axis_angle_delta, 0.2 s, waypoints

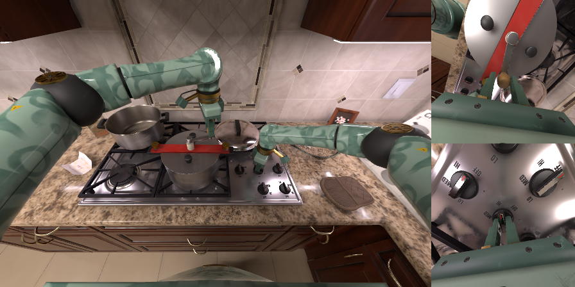R 513 -201 35, 0 1 -100, -86 51 0, 13. L 515 22 262, 1 0 -100, 96 27 1, 31. Base. Head 0 45. Camera 111 1 595, 71 0 -71, 0 -100 0

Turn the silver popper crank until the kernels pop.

right position: 0.2 -0.3 0.1; rotation: -0.57 -0.03 -0.82 0.3; gripper: 0.0
left position: -3.6 -0.1 0.0; rotation: 0.00 0.02 -1.00 27.0
base: 0.0 0.0 0.0
